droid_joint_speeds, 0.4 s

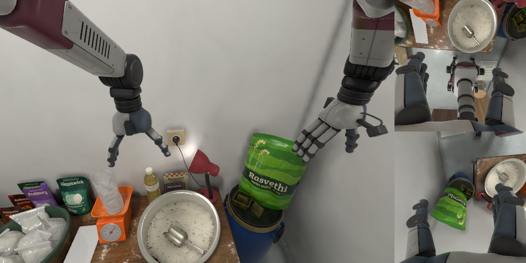R joints 144 -11 -44 102 -140 59 35, 483 -415 615, 0 0 -100, 0 100 0, 126, tips 0 -75 145, 23 74 147, 0 74 147, -23 74 147. L joints 145 -9 15 86 -3 -54 109, 565 96 591, 0 0 -100, 0 -100 0, 126, tips 0 76 145, 23 -74 147, 0 -74 147, -23 -74 147. Torso joints 221. Camera 155 -12 924, 83 -12 -54, -14 -99 0

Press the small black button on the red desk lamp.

[-0.04, 0.04, 0.02, -0.04, 0.07, 0.04, 0.08, 0.13, 0.000, 0.030, 0.000, 0.000, -0.030, 0.000, 0.000, -0.030, 0.000, 0.000, -0.030, 0.000, 0.01, 0.06, -0.04, 0.04, -0.02, 0.02, -0.05, 0.00, 0.000, 0.000, 0.000, 0.000, 0.000, 0.000, 0.000, 0.000, 0.000, 0.000, 0.000, 0.000, 0.000]
